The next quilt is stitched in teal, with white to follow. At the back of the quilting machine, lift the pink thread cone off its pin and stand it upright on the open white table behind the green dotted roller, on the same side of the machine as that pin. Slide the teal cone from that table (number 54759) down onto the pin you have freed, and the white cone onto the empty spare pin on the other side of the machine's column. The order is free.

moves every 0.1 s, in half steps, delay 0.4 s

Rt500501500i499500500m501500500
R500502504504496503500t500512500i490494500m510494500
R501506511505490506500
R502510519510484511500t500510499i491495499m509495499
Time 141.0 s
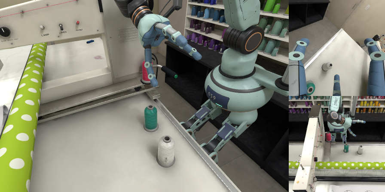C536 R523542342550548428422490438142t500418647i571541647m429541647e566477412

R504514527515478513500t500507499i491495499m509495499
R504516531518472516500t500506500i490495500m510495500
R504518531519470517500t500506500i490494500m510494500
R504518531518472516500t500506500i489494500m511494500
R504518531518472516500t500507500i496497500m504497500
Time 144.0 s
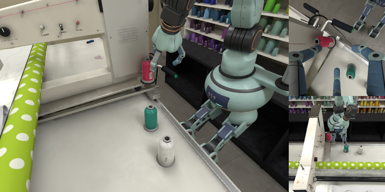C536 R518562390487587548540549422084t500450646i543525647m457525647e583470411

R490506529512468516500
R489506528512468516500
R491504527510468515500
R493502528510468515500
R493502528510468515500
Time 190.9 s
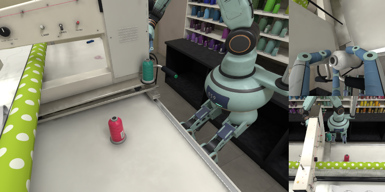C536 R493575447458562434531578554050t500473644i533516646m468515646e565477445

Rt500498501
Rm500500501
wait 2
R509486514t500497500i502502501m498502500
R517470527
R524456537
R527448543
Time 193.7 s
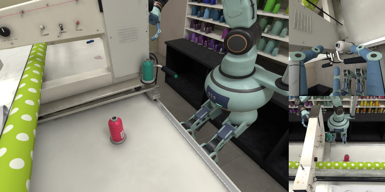C536 R503557462458562434530578554076t500454647i540523647m460523647e573473445

done
